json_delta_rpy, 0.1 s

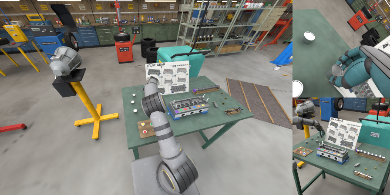R 662 -25 71, 0 0 -100, 100 5 0, 22, tips 13 21 105, 20 57 105, 5 55 104. Base. Camera 20 139 653, 69 -18 -70, -24 -97 0

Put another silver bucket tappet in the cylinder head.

{"arm": {"position": {"x": -12.3, "y": -17.0, "z": 9.9}, "rotation": {"roll": 0.0, "pitch": 0.0, "yaw": 1.1}, "grip": 0.09, "thumb": {"thumb_x": 0.0, "thumb_y": 2.1, "thumb_z": -1.0}, "index": {"index_x": -0.4, "index_y": -1.5, "index_z": 0.3}, "middle": {"middle_x": 0.1, "middle_y": -1.7, "middle_z": 0.1}}}
